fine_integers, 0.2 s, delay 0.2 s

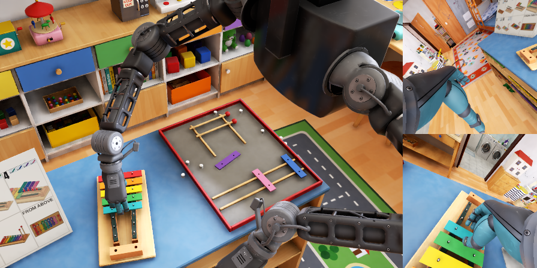R 529 -139 68, -7 -13 -99, 36 92 -15, 27, tips 15 26 124, 24 68 126, 6 68 125, -10 40 63. L 429 319 239, 0 0 -100, -100 0 0, 96, tips 15 12 123, 21 -106 124, 4 -106 125, -13 -107 122. Camera 716 664 1171, -36 -61 -71, -86 50 1
52893,-13860,6805,-5662,-30317,2247,2698,1460,2603,12415,2381,6806,12585,644,6797,12544,-1001,4011,6332,42908,31903,23908,22220,-22207,-11,9600,1506,1197,12309,2109,-10564,12424,396,-10618,12530,-1255,-10689,12154

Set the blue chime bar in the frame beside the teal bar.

44867,-12355,8226,-8057,-29919,1894,2730,1478,2624,12414,2379,6813,12583,637,6748,12519,-1003,4046,6500,42896,31854,23890,22216,-22208,-21,9600,1505,1196,12310,2111,-10563,12424,395,-10617,12530,-1256,-10689,12155
